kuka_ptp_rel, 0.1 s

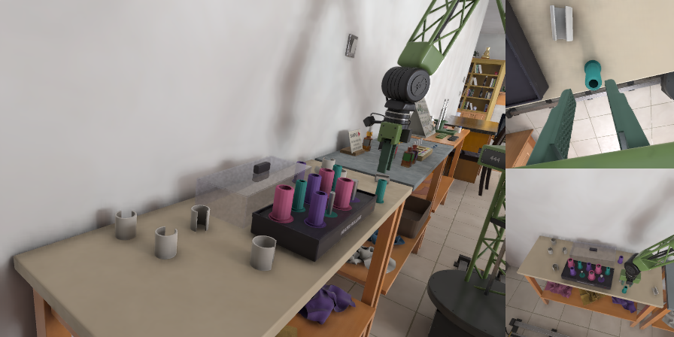R joints -3 42 112 0 25 60, 797 34 94, 1 0 -100, -84 -55 0, 37. Torso joints 654. Base. Camera 1486 743 332, -36 -89 -29, -93 34 11

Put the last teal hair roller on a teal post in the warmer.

PTP_REL {A1 -0.06, A2 0.33, A3 0.15, A4 -0.01, A5 -0.48, A6 0.07}
